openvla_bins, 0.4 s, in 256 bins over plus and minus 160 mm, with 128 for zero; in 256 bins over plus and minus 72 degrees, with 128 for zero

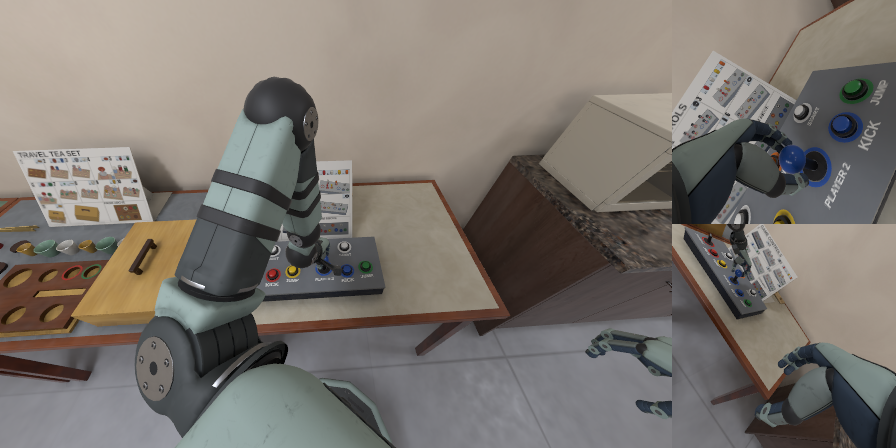R 408 218 320, 0 65 76, -24 -74 63, 53, tips 13 6 105, 20 72 105, 5 72 105, -8 34 55. L -42 110 698, 1 66 76, -23 74 -64, 37, tips 13 -14 105, 20 -64 105, 5 -64 105, -8 -34 55. Base. Head 36 49. Camera 1518, 0 -65 -76

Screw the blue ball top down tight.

128 128 128 128 128 128 169 128 128 128 128 128 128 128 128 128 128 128 128 129 127 128 128 94 87 117 128 128 128 128 128 128 128 128 128 128 128 128 128 128 128 128 128
